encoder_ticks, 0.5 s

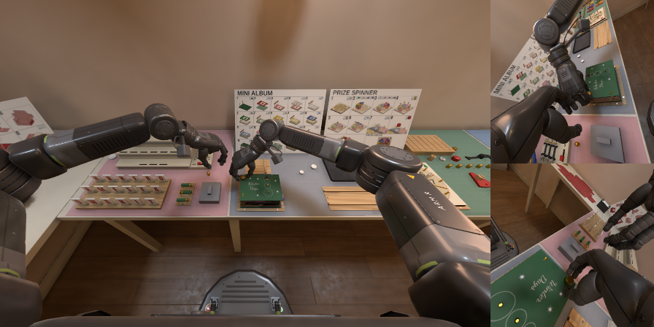R joints 76 20 -86 74 107 -62 -59, 478 8 79, 0 -1 -100, -23 97 -1, 23, tips 15 28 125, 23 66 126, 6 66 125, -10 40 66, -22 39 59. L joints 86 48 -87 107 87 -53 -2, 465 108 173, -1 0 -100, -50 87 0, 28, tips 15 -25 125, 24 -68 125, 6 -68 126, -10 -40 66, -21 -39 59. Torso joints 313. Base. Head 0 47. Camera 86 0 601, 66 0 -75, 0 -100 0
2914,2281,1066,2889,3271,1338,1379,23,15,28,125,23,66,126,6,66,125,-10,40,66,-22,39,59,3024,2594,1062,3263,3043,1441,2027,28,15,-25,125,24,-68,125,6,-68,126,-10,-40,66,-21,-39,59,313,0,0,2048,2049,2582

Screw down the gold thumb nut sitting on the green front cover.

2951,2020,1041,2473,3324,905,685,23,15,28,125,23,66,126,6,67,125,-10,39,66,-21,39,59,3023,2595,1061,3264,3043,1441,2028,28,15,-25,125,24,-68,125,6,-68,126,-10,-41,66,-21,-39,59,313,0,0,2048,2049,2582
